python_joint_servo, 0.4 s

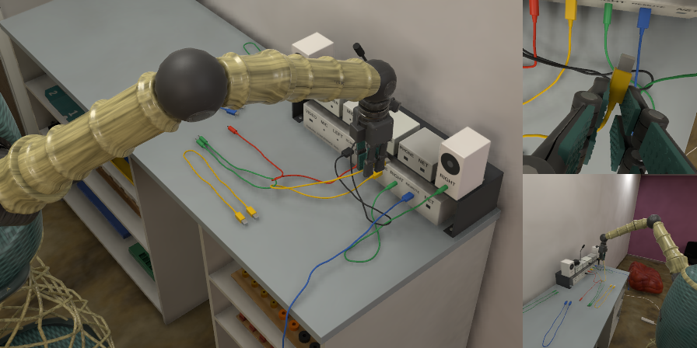R joints 146 40 5 88 -42 -60 16, 762 -564 1028, 2 0 -100, -23 -97 0, 13. Torso joints 613. Base. Camera -214 -1402 2202, 45 57 -68, 76 -65 -4
arm.servo_j([2.545, 0.703, 0.083, 1.528, -0.732, -1.042, 0.275])
arm.gripper.move(0.013)
torso.move(0.613)
base.move(0.000, 0.000, 0.000)

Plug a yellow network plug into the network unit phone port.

arm.servo_j([2.424, 0.723, 0.162, 1.402, -0.752, -1.052, 0.065])
arm.gripper.move(0.000)
